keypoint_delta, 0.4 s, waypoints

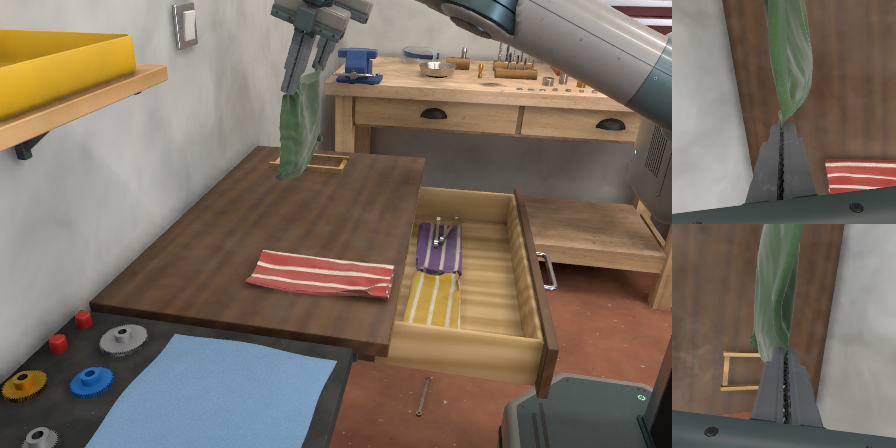R -36 232 1282, -35 93 -2, -91 -34 22, 3. L -87 231 1053, -31 93 17, 92 34 -19, 2. Base. Camera 1333, 0 45 89, 100 -1 0

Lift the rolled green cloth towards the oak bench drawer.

R500500500495499501504502499 L500499500503502498495499500 B500500500
